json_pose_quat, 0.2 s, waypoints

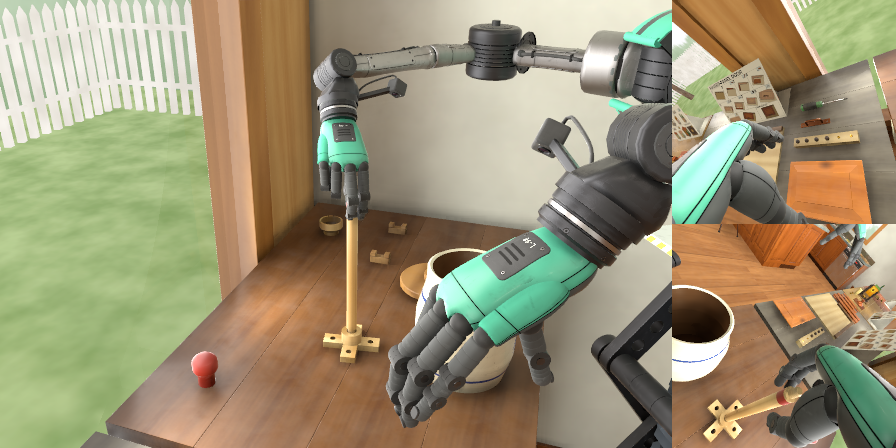R 529 -234 272, 0 -1 -100, 5 100 -1, 31, tips 14 24 125, 24 69 125, 7 69 125, -10 40 66, -22 39 59. L 539 279 340, 0 0 -100, -100 0 0, 96, tips 15 12 123, 21 -106 124, 4 -106 125, -13 -107 122, -28 -104 102. Base. Camera 710 626 652, -16 -89 -42, -98 18 -1
{"right": {"position": [0.529, -0.234, 0.272], "rotation": [0.001, 0.023, 1.000, -0.005], "gripper": 0.031, "thumb": [0.014, 0.024, 0.125], "index": [0.024, 0.069, 0.125], "middle": [0.007, 0.069, 0.125], "ring": [-0.010, 0.040, 0.066], "little": [-0.022, 0.039, 0.059]}, "left": {"position": [0.539, 0.279, 0.340], "rotation": [0.000, -0.707, 0.707, 0.000], "gripper": 0.096, "thumb": [0.015, 0.012, 0.123], "index": [0.021, -0.106, 0.124], "middle": [0.004, -0.106, 0.125], "ring": [-0.013, -0.107, 0.122], "little": [-0.028, -0.104, 0.102]}, "base": [0.000, 0.000, 0.000]}

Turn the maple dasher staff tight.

{"right": {"position": [0.529, -0.233, 0.272], "rotation": [-0.003, -0.381, 0.925, -0.003], "thumb": [0.015, 0.023, 0.124], "middle": [0.007, 0.070, 0.125], "little": [-0.021, 0.039, 0.059]}, "left": {"position": [0.539, 0.280, 0.339]}, "base": [0.000, 0.000, 0.001]}
